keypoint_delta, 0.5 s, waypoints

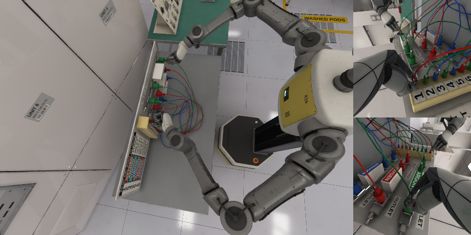R -115 837 657, -85 51 13, -15 0 -99, 0, tips 17 39 133, 18 61 134, 7 48 68, -11 46 60. L -182 809 244, -85 51 15, -17 0 -99, 0, tips 17 -39 134, 17 -61 136, 7 -49 67, -11 -47 60. Base. Camera 1877, -7 95 31, 100 7 0

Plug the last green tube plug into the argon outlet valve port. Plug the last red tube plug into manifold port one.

R494504501500499504499499504t503529486i505472485m500500500r500499501 L493502499499499499498499499t504467484i508537480m500501501r500500500 B500500500
